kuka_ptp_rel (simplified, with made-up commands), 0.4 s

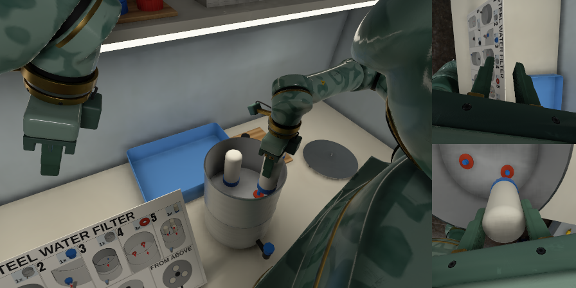R joints 81 58 -84 140 -133 113 32, 296 -212 301, 0 0 -100, 21 -98 0, 48. L joints 132 34 -103 111 -122 127 89, 416 192 521, 26 33 -91, 88 -46 9, 28. Torso joints 454. Base. Camera 91 196 784, 51 -51 -69, -68 -73 3

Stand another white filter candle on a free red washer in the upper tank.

R: PTP_REL {A1 -1.28, A2 0.09, A3 -1.03, A4 -2.01, A5 -1.19, A6 -1.70, A7 -1.16}
R: GRIP(37.5)
L: PTP_REL {A1 -0.03, A2 -0.07, A3 -0.02, A4 -0.09, A5 -0.01, A6 -0.01, A7 -0.02}
